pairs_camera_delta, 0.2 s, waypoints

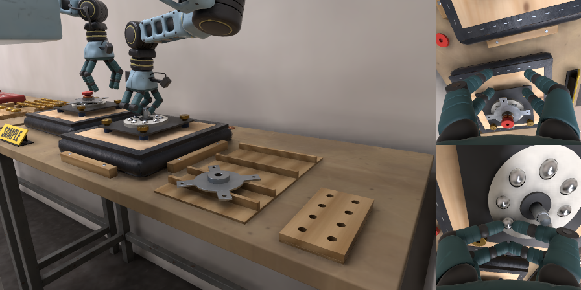R -215 -78 886, -9 93 36, -45 28 -84, 10, tips 18 -13 108, 19 13 108, -19 6 107, -19 -6 107. L -362 -188 993, 3 95 30, -75 22 -62, 49, tips 18 33 131, 19 -33 131, -19 -33 131, -19 33 131. Base. Camera 255, -3 -95 -30

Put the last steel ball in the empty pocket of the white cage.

R: position x=-2 y=+0 z=+0 rotation rx=-0.1 ry=-0.5 rz=-0.2 grip=-10 thumb thumb_x=+0 thumb_y=+1 thumb_z=+0 index index_x=+0 index_y=-2 index_z=-1 middle middle_x=+0 middle_y=-1 middle_z=-1 ring ring_x=+0 ring_y=+1 ring_z=-1 | L: position x=+0 y=+0 z=+0 rotation rx=+0.0 ry=+0.0 rz=+0.1 grip=+1 thumb thumb_x=+0 thumb_y=+0 thumb_z=+0 index index_x=+0 index_y=+0 index_z=+0 middle middle_x=+0 middle_y=+0 middle_z=+1 ring ring_x=+0 ring_y=+0 ring_z=+0
